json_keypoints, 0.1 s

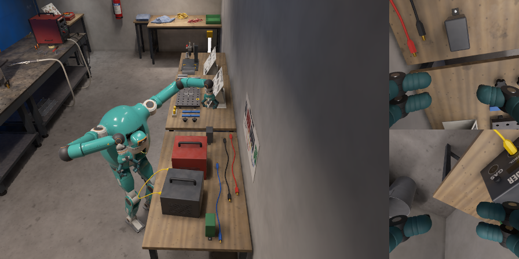R 424 -296 339, 33 -8 -94, 25 97 1, 43, tips 0 -31 129, 12 29 131, -12 29 131. L 356 592 341, -3 15 -99, -91 -41 -3, 43, tips 0 31 130, 12 -30 131, -12 -30 131. Base. Camera 1484 -946 1565, -51 61 -60, 77 64 -1
{"right": {"points": [384.2, -287.0, 452.1, 416.5, -326.8, 339.1, 432.3, -266.1, 339.7], "thumb": [0.0, -30.5, 129.4], "index": [11.5, 29.3, 130.7], "middle": [-11.5, 29.3, 130.8]}, "left": {"points": [359.6, 574.3, 459.4, 326.9, 579.5, 339.8, 384.8, 605.2, 341.9], "thumb": [0.0, 30.6, 129.6], "index": [11.5, -29.9, 131.0], "middle": [-11.5, -29.9, 131.0]}, "base": [0.0, 0.0, 0.000]}

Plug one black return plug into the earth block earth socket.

{"right": {"points": [382.7, -288.1, 452.3, 414.9, -327.9, 339.3, 430.8, -267.2, 339.9], "index": [11.5, 30.2, 130.9], "middle": [-11.5, 29.7, 130.7]}, "left": {"points": [357.8, 573.3, 460.4, 325.3, 578.5, 340.7, 383.3, 604.3, 343.0], "thumb": [0.0, 30.6, 129.7], "index": [11.5, -30.1, 130.9], "middle": [-11.5, -29.9, 130.9]}, "base": [31.9, 18.6, -0.034]}
